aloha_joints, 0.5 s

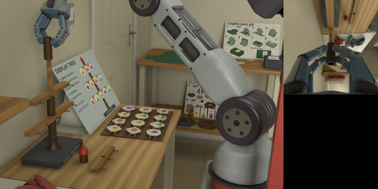R joints 22 42 44 26 103 162, 929 -143 397, 1 45 -89, -100 0 -1, 10, tips 18 -15 145, 18 11 144, -18 19 146, -18 -19 146. Torso joints 385. Base. Camera 315 976 614, 25 -92 -30, -96 -27 2
[0.384, 0.731, 0.767, 0.450, 1.796, 2.825, 0.08, 0.018, -0.015, 0.145, 0.018, 0.011, 0.144, -0.018, 0.019, 0.146, -0.018, -0.019, 0.146, 0.385, 0.000, 0.000, 0.000]

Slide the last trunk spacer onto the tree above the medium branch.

[0.383, 0.711, 0.997, 0.437, 1.605, 2.734, 0.08, 0.018, -0.015, 0.145, 0.018, 0.011, 0.144, -0.018, 0.012, 0.144, -0.018, -0.013, 0.144, 0.385, 0.000, 0.000, 0.000]
